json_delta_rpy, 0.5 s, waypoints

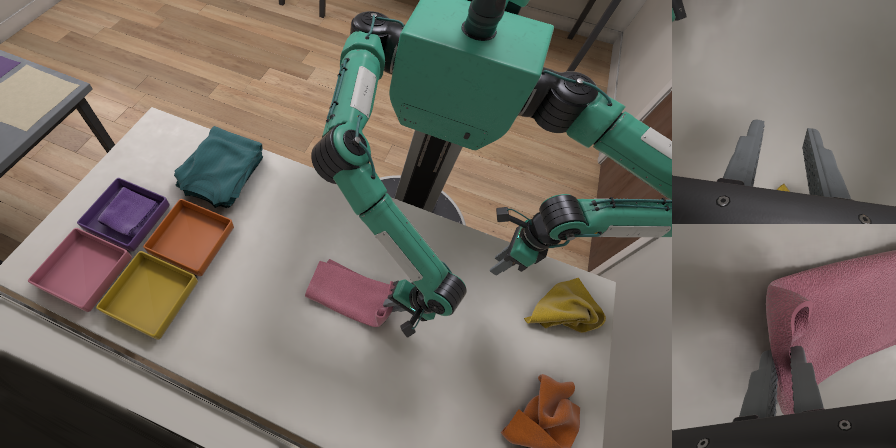R 590 57 53, 0 -44 -90, -1 -90 44, 13. L 433 254 182, 15 -20 -97, -97 14 -18, 34. Base. Camera 974 27 1049, -47 -17 -86, -41 91 4

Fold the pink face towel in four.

{"right": {"position": {"x": -0.5, "y": 40.3, "z": -6.9}, "rotation": {"roll": 0.0, "pitch": -0.1, "yaw": 0.1}, "grip": 0.08}, "left": {"position": {"x": 0.0, "y": -0.9, "z": 0.2}, "rotation": {"roll": -0.1, "pitch": 0.0, "yaw": 0.1}}, "base": {"forward": 0.0, "left": 0.1, "turn_left": 0.0}}
